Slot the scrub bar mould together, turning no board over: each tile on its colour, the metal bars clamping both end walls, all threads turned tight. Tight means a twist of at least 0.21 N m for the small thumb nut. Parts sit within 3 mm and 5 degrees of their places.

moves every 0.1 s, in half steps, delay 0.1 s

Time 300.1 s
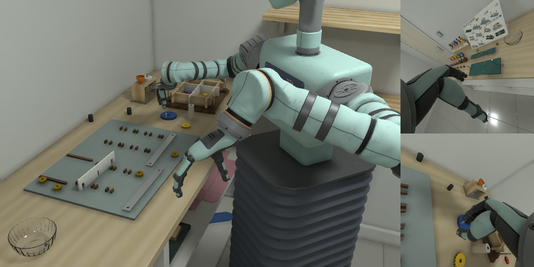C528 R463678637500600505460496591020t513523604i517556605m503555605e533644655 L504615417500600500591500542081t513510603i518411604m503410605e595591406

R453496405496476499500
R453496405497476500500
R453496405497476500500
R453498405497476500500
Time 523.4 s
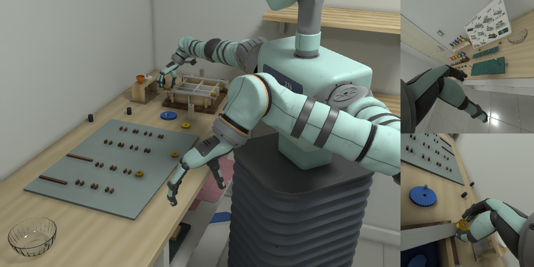C528 R467683701498600495409496459030t513518604i520560605m506561605e518624652 L502615411500600500591500542081t513510603i518411604m503410605e593590399

R502496501500506500500t500505500i500495500m500495500
R503496503500520497500t500505500i500495500
R503496500500538497500t500501500i500499500m499500500
R506498499498564499500t501510497i499496498m499497498
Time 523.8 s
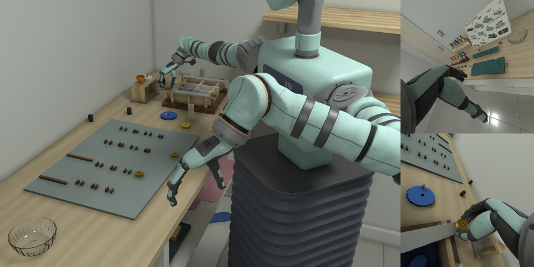C528 R467683701499600495405498470023t513521605i520556606m506556605e531631654 L502615411500600500591500542081t513510603i518411604m503410605e593590399

R504496498498588499500t503522492i498490496m499491496
R503494497500598497500t504529488i498485495m500487495
R501494496498600499500t505530487i498483494m500488495
R498494496497600497500i498482494m500488495
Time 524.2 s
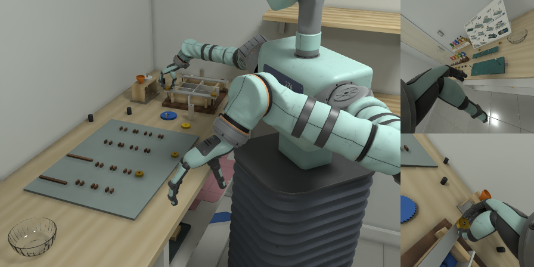C528 R468683701499600495406501535018t512525603i520556605m505554604e551630657 L503615411500600500591500542081t513510603i518411604m503410605e593590399

R498494496497600497500t505528488i497483494
R498494496498600496500t506525489i497486495m499490495
R498494499499602494500t507522491i497488496m499491496
R498494499499602494500t507519493i498490497m500493497
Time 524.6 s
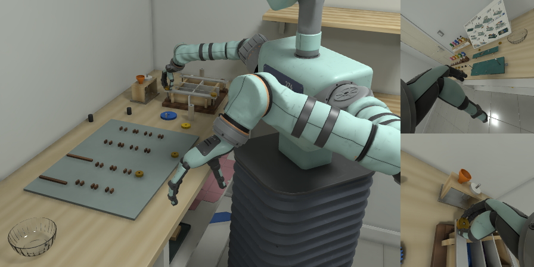C528 R468683701498600494457505590018t510524604i521555605m505554604e547625658 L503615411500600500591500542081t513510603i518411604m503410605e593590399

R498494499499600494500t506518494m500494498
R497492500499592494500t506517494i498490497m500495498
R497492500499578494500
R497492500498546496500
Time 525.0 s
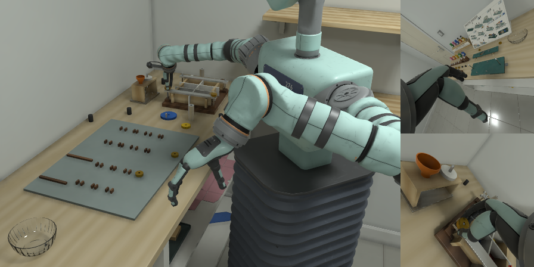C528 R468683701497600495527506596019t511523604i520555605m505554604e531626655 L503615410500600500591500542081t513510603i518411604m503410605e593590399

R499492502t506519494m500494498
Rt506521493i498488497m500493498
Ri498488496
R503496500500500500500
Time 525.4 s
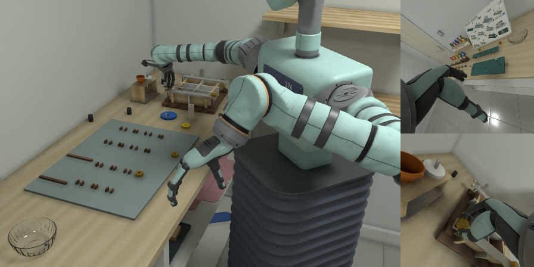C528 R468683701497600495539506592019t512523604i520555605m505554604e529627655 L503615410500600500591500542081t513510603i518411604m503410605e593590399

hold
R500496500
hold
Rt504518494i498490497m500495498
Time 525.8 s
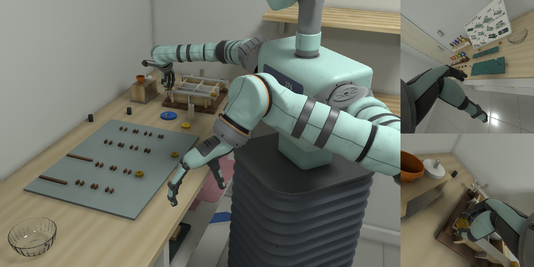C528 R468683701497600495539505592018t513523604i520556605m505553604e529627655 L503615410500600500591500542081t513510603i518411604m503410605e593590399

R499494502500488500500t502508498i499496499m500498499
R499494502500468500500t500499500i500501500m500501500
R499494502500440503500t500499500
R499494502501412506500t500499500i501502500m500502500
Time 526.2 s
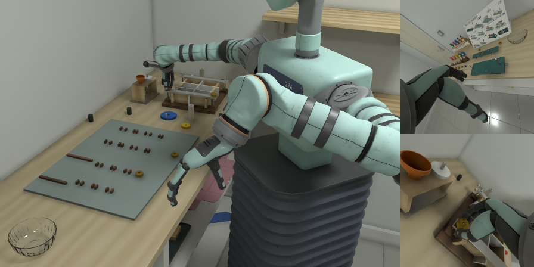C528 R468683701498600495515505599022t513521604i520557605m505555604e536626656 L502615411500600500591500542081t513510603i518411604m503410605e593590399

R500494500501398506500t500498500i500502500m500502500
R501496498503396505500t500497500i500503500m500503500
R501496498502396507500i500502500
R503496500501396506500i500499500
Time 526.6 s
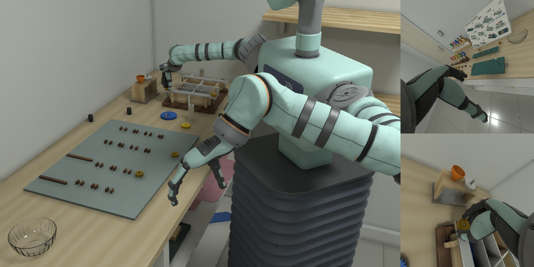C528 R467683701498600495441503580028t513519604i520560605m505558604e550625658 L503615411500600500591500542081t513510603i518411604m503410605e593590399

R504496501502398507500i500499500
R503498503502402507500
R502498501501400506500i500501500m500501500
R500498500502396504500
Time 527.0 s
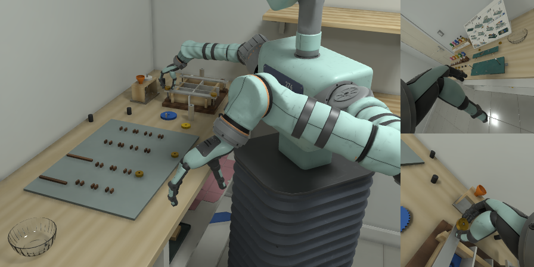C528 R468683701499600494401499517028t513518604i520559605m505559604e547631656 L503615411500600500591500542081t513510603i518411604m503410605e593590399

R498498499503414505500m501501501
R498496496502442504500
R501494498502456501500
R504494498502468501500
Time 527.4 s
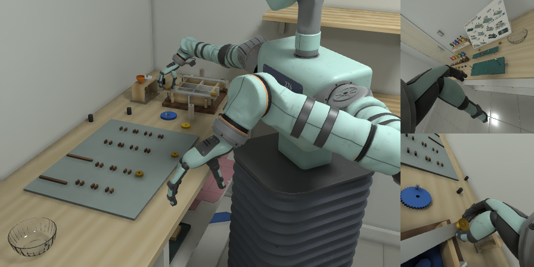C528 R467683701497600495406496466029t513518604i520560605m505560605e526628653 L502615411500600500591500542081t513510603i518411604m503410605e593590399

R504494495502484501500m500501500
R504494498501496498500
hold
R503496500
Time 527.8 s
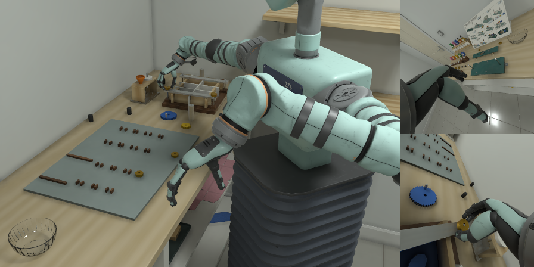C528 R467683701497600495409496459030t513518604i520560605m506561605e520625652 L502615411500600500591500542081t513510603i518411604m503410605e593590399

Rt500504500i500497500m500495500
R501498498500502500500t500505500i500496500
R502496501500510500500i500496500m500495500
R502496501500524497500t500501500i500501500m500499500
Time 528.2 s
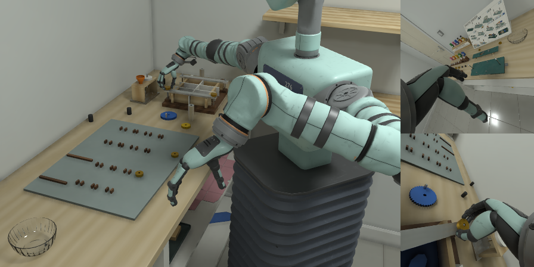C528 R467683701498600495407496463023t513520605i520557605m505556605e523627653 L502615411500600500591500542081t513510603i518411604m503410605e593590399

R503496500500546497500t501512497i499496499m500495498
R504496501500576497500t502524492i499490497m499490495
R506496499498598496500t503530488i498486496m499487494e611500513
R504494495498602499500t504526489
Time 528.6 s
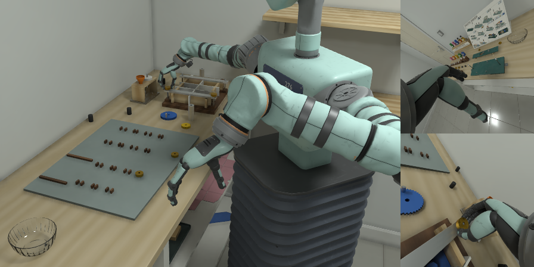C528 R468683702500600495401501515018t511525604i520556605m505554604e546631656 L503615411500600500591500542081t513510603i518411604m503410605e593590399

R499494494498600499500t505525490i498485495m500489496
R499496494498598499500t505522492i498486496e512478507
R498496496498598496500t506520493i498487496m500490497
R498494499498602496500t507517494i498490497m500492497
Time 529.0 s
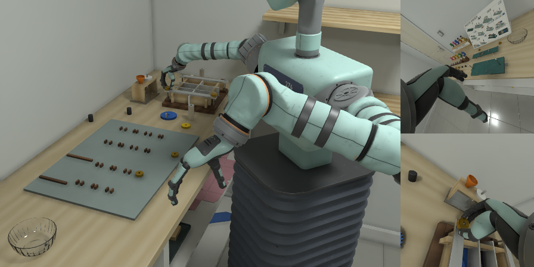C528 R468683701498600494438503578018t510525604i520556605m505554604e551625658 L503614411500600500591500542081t513510603i518411604m503410605e593590399

R498494499499604494500t507514496i498492498m500493498
R498496499499606494500t506512497i499493499m500495499
R498496499499606494500t505511497i499494499m500496499
R497494500498596493500t504510497i499493498
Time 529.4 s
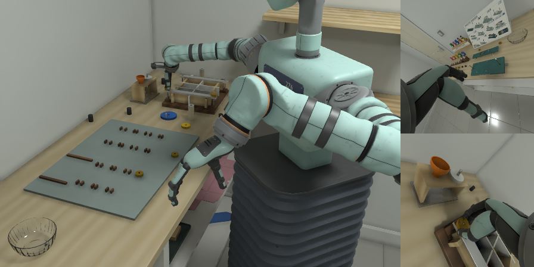C528 R468683701497600495513506599019t512524604i520557605m505554605e537626657 L503615410500600500591500542081t513510603i518411604m503410605e593590399

R497494500498578493500t504509498m500497499
R497494500499546494500i499494498
Rt505513497i499493499m500496499
Rt505515496i499492498m500495498
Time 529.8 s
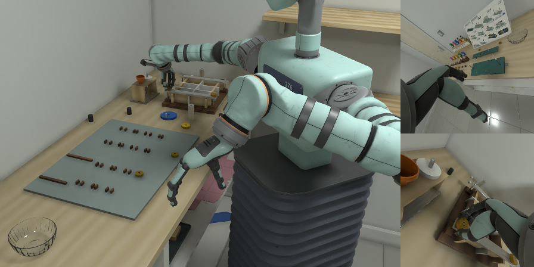C528 R468683701498600495548505587019t512523604i520556605m505554605e526627654 L502615411500600500591500542081t513510603i518411604m503410605e593590399

R500494500500500500500
Rt505513496
Rt505512497i498493498m500495499
R500496500500500500500t505511497m500496499
hold
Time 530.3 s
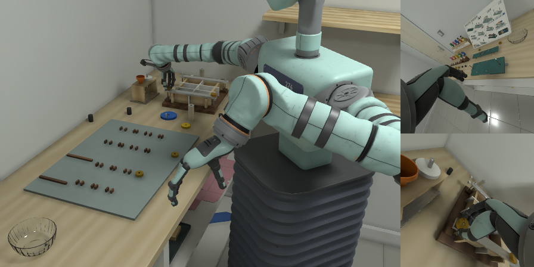C528 R468683701498600496548505587019t512523604i520556605m505554605e526627654 L503615411500600500591500542081t513510603i518411604m503410605e593590399

R500496500
hold
Rt504510497i499493498
R499496502500488500500t501504499i500497499m500499499
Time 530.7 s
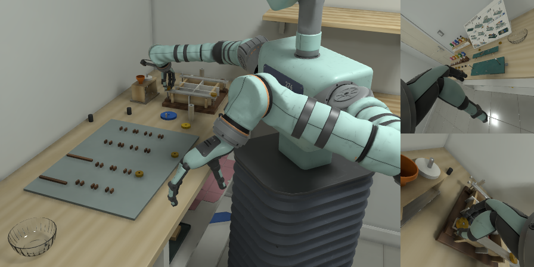C528 R468683701498600496548505587019t513523604i519557605m505554605e526627654 L503615410500600500591500542081t513510603i518411604m503410605e593590399

R497494503499470502500t500499500i500501500m500501500
R497494503500444503500t500499500i500501500
R499496502502422504500t500498500i500502500m500502500
R502496501502412504500t500498500i500502500m500502500
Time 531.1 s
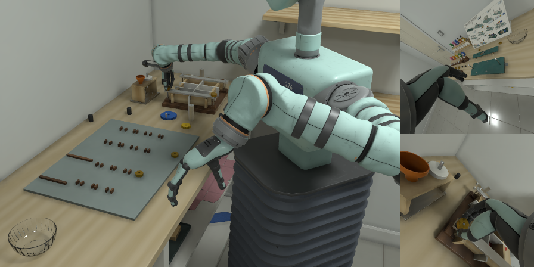C528 R467683701498600495519505598023t512522604i520558605m505556605e537625657 L502615410500600500591500542081t513510603i518411604m503410605e593590399

R502496501501408506500t500497500i500503500m500503500
R500496500501408506500
R502496501502410504500i499500500m500502500
R503496500501410506500i500499500
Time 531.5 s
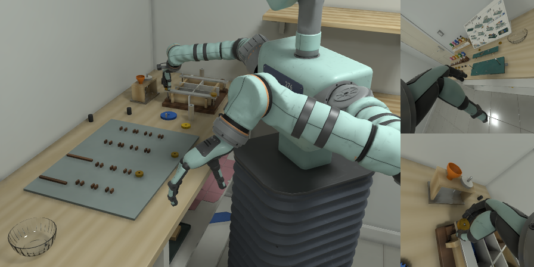C528 R467683701499600495451504587028t512519604i520561605m505559605e550625658 L503615411500600500591500542081t513510603i518411604m503410605e593590399

R503496500501410506500
R503496503501410506500i501500500
R502498504501408506500
R502498501503408505500m500501500
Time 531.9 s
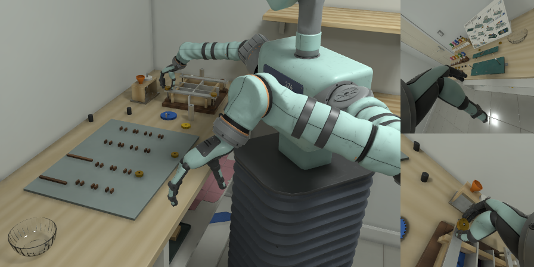C528 R468683701499600495410501544029t512519604i520560605m505560605e551627657 L503615411500600500591500542081t513510603i518411604m503410605e593590399

R501498498503410505500
R500496497502430504500
R500496497500456503500
R501496498502470501500
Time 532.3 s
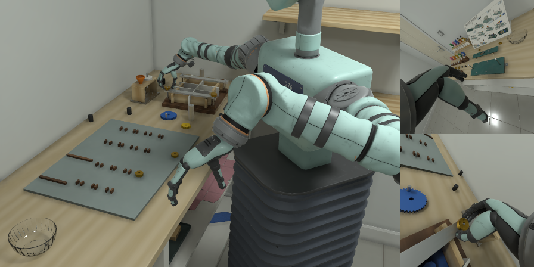C528 R467683701498600495402497483029t512519604i520560605m505561605e537632655 L502615411500600500591500542081t513510603i518411604m503410605e593590399

R502494501503474500500
R502494501503476500500e401452482
R504494495500484500500e416450480
hold
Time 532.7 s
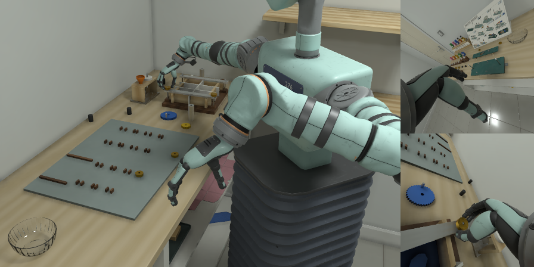C528 R467683701497600495408495461029t512519604i520560605m505561605e516623651 L503615411500600500591500542081t513510603i518411604m503410605e593591399

R504494498
hold
hold
hold
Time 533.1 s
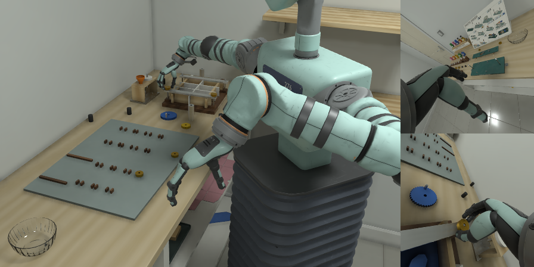C528 R468683701498600495409496460030t512518604i520560605m505561605e515621651 L502615411500600500591500542081t513510603i518411604m503410605e593590399

hold
R500496500t500504500i500497500m500497500e516510503
R499498504500506500500t500505500i500495500m500496500e538524507
R502498504500516500500t501500500m500496500e575546515
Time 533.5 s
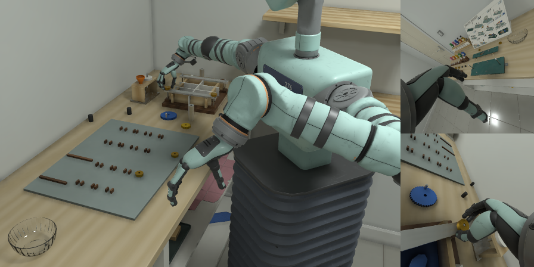C528 R467683701498600495409496460029t512519604i520560605m505560605e516623651 L502615411500600500591500542081t513510603i518411604m503410605e593590399

R504498498500524500500t500499500i500496500m500496500
R506494502500538500500t502511498i499497499m500497499
R504496498498558499500t503524493i498491497m500492497e595530507
R504496498498576499500t504533486i498485495m500487494
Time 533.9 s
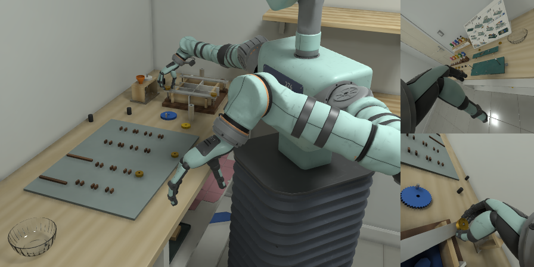C528 R467683701499600495401498483022t513522604i520556605m505556605e539633655 L503615411500600500591500542081t513510603i518411604m503410605e593590399

R503494500498582499500t503529488
R500494500498582499500t503527489i498485495
R500494500498580499500t502524491i497486496e532466511
R500494500498566499500t502522493i498489497m499490497
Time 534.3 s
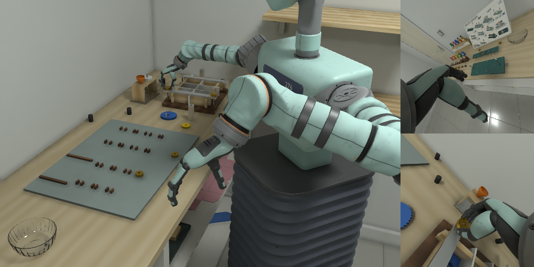C528 R468683701498600495410500544019t513524604i521555605m506556604e552628657 L503615410500600500591500542081t513510603i518411604m503410605e593590399

R500494500500534500500t502518494i498492497m499492497
R502494501500510500500t502515496i499494498m499494498
Rt502510497i499496499m500497499
Rm500496499
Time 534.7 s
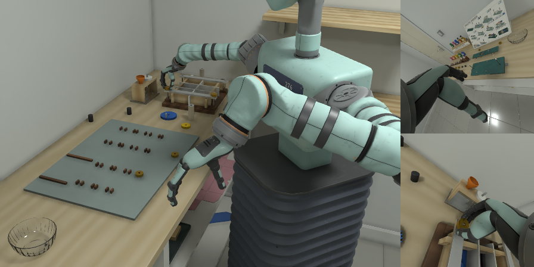C528 R467683701498600496422501563020t512523605i520555605m505555605e552626657 L502615411500600500591500542081t513510603i518411604m503410605e593590399

R503494500500494500500t501506498i499497499m500498499
R501496498499478502500t500501500i500499500m500499500
R500496500500458503500t500499500i500501500m500501500
R501496498500434503500t499499500i500501500
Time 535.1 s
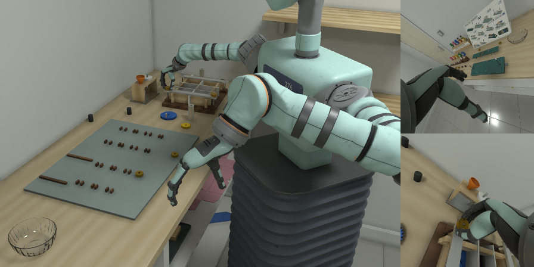C528 R467683701498600495415501553022t513521605i520556605m505556605e552628657 L502615411500600500591500542081t513510603i518411604m503410605e593590399

R503496500500416503500t499499500i500502500m500503500
R502496501502408504500t499498500i500503500m500503500
R500498500503418505500t500497500i500503500m500504500
R500496497503442505500m500501500
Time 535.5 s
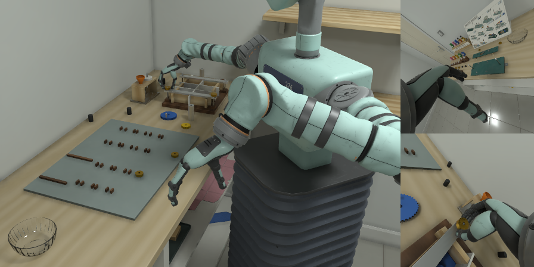C528 R468683701498600494400499502026t512520605i521559605m505558605e543632655 L503615411500600500591500542081t513510603i518411604m503410605e593590399

R503494497502462501500t500498500i500501500
R502494501503468500500t500499500m499500500
R503494500503472500500m500501500e399450482
R505494494500484500500t500501500e427458485
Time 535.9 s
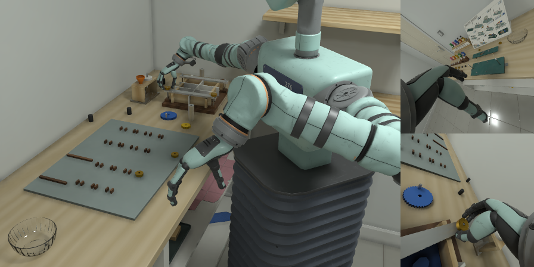C528 R467683702497600496407496464030t512517605i521561605m505560605e520625652 L503615411500600500591500542081t513510603i518411604m503410605e593590399

Re472482493
hold
hold
hold
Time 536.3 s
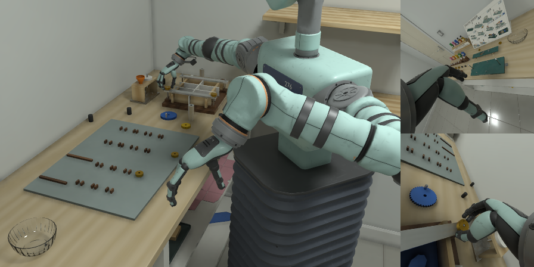C528 R467683701497600495409496459030t512518605i521561605m505561605e517623651 L502615411500600500591500542081t513510603i518411604m503410605e593590399

hold
Ri499500500
Rt500505500i499494500m500495500e509506502
R502498501500502500500
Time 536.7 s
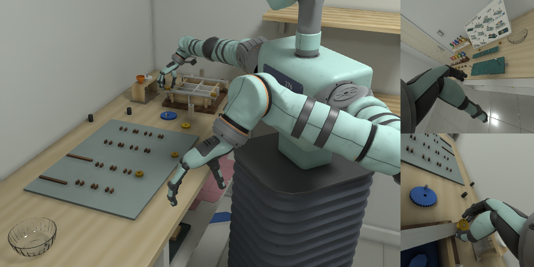C528 R467683701498600495409496460028t512519605i520560605m505560605e517623652 L502615411500600500591500542081t513510603i518411604m503410605e593590399

R500500503500510500500t500503500i500494500m500495500e538520510
R502498501500518500500t500504499i500499499m500499499e582536520
R506494499500524500500t501515496i499494498m500495498
R506496499498536499500t503525491i498489496m499491496
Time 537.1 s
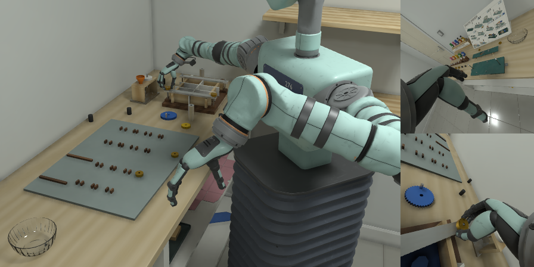C528 R467683701498600495404497471022t512522604i520556605m505556605e531629655 L502615411500600500591500542081t513510603i518411604m503410605e593590399

R503496500500554497500
R501494498500566497500t504525491i498486496m500489496
R501494498498568499500t503525490i498485495m500490496
R501494498498570499500t503524491i498486495
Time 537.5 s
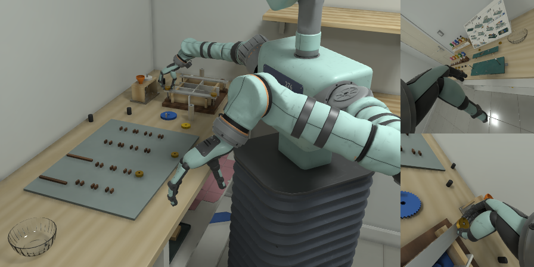C528 R468683701499600495402500517019t512524604i520556605m505554604e547626658 L503615411500600500591500542081t513510603i518411604m503410605e593590399

R501494498498574499500t503521492i499488496m500492497e528442513
R500494497500558500500t503519493i499489496m500493497
R500494497499528502500t503518494i499490497m500494497
Rt503516495i498491498m500495498
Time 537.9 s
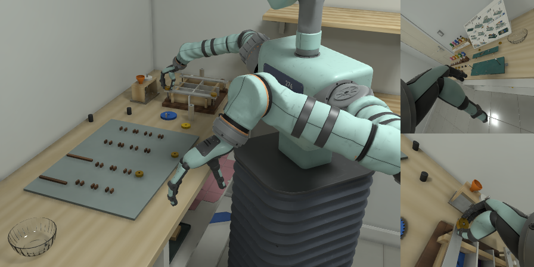C528 R468683701498600495416500554019t512523604i520555605m505555604e551617660 L502615411500600500591500542081t513510603i518411604m503410605e593590399

hold
hold
R501494498500488500500t502508498i500495499m500497499
R501494498502472501500t500501500i501500500m500499500
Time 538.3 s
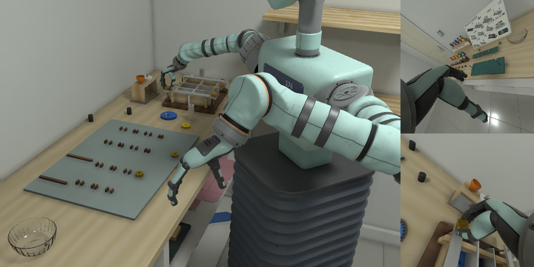C528 R468683701498600495414501551020t512523604i520556605m506555604e551618659 L502615411500600500591500542081t513510603i518411604m503410605e593590399

R503494500502446501500t500499500i500501500m500501500
R501494498502430501500t499499500i500502500m500502500
R501496496502450504500t499498500m500503500
R503498497t499497500i500502500m500503500
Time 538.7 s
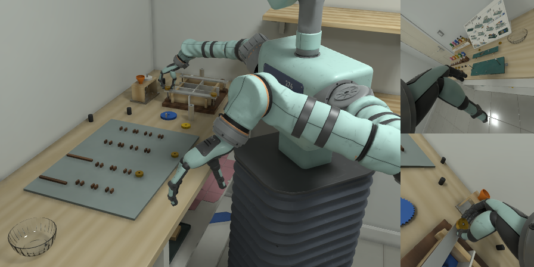C528 R467683701498600495401498514024t512521604i520558606m505557604e547627657 L502615411500600500591500542081t513510603i518411604m503410605e593590399

Rm500503500
Rt500497500
Rt501499500m500501500
Ri500501500
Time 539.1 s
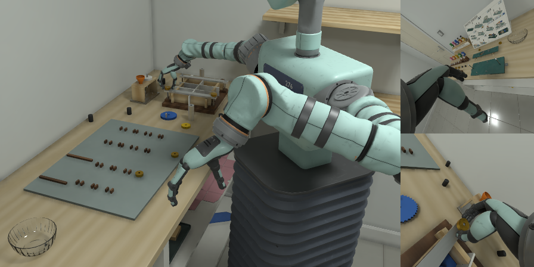C528 R468683701497600495401498513029t512518604i520560606m506560605e547627657 L503615411500600500591500542081t513510603i518411604m503410605e593590399

Rt501506500i500495500m500496501
R501496498500502500500t501505500
R501496498498512499500t501505500m500496500
R501496498498528499500t501504499i499496499m500498499
R503496500500548497500t502515495i498491497m500493497
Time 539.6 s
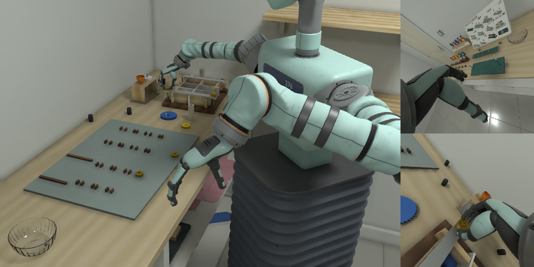C528 R467683701498600495402499520023t512522605i521557606m506557605e549625658 L502615411500600500591500542081t513510603i518411604m503410605e593590399

R503496500498570496500t503525491i498487496m499490496
R503496497498582496500t503523492e498438512
R501496496498586496500t503523492i498486496m499491497
R501496498498590496500t504520493
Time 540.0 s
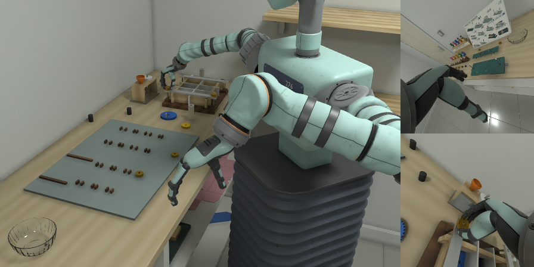C528 R468684701499600495426503567018t511525604i521556606m505555604e549613660 L503615411500600500591500542081t513510603i518411604m503410605e593591399

R500494500500590497500t505518494i498488496m500492497
R500494500500588497500t505516495i498490497m500494498
R501496498498588496500t504514496i498491498m500495499
R501496498497590495500t504512497i499492498m500496499
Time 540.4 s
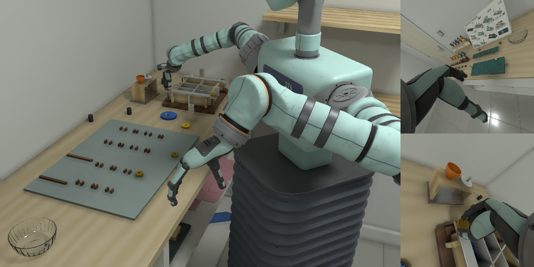C528 R467683701497600495484504599019t511524604i520555605m505555604e537610659 L502615411500600500591500542081t513510603i518411604m503410605e593590399

R502494501497590495500t504511497i499492498m501497499
R500494500497586495500t503510497i499493498m501498499
R501496498497582495500t503509498
R501494498498562496500t504509498i499495499m500499500
